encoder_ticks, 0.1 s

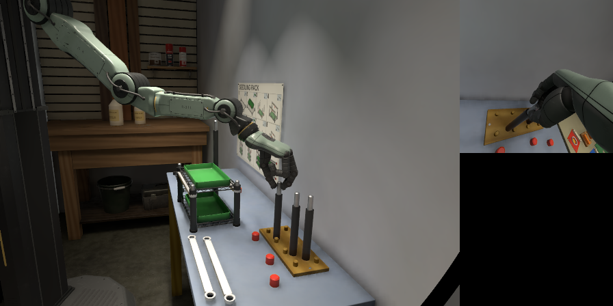R joints 14 45 42 1 -42 -1, 869 -178 192, 14 -3 -99, 96 -23 14, 12, tips 20 40 148, 30 72 150, 8 71 149, -14 48 80. Torso joints 759. Base. Camera 803 -1016 476, -9 97 -23, 99 10 2
2210,2562,2529,2055,1568,2039,12,20,40,148,30,72,150,8,71,149,-14,48,80,759,0,0,2048

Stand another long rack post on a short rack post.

2210,2561,2529,2055,1568,2040,6,20,43,148,30,68,150,8,68,149,-14,48,80,759,0,0,2048
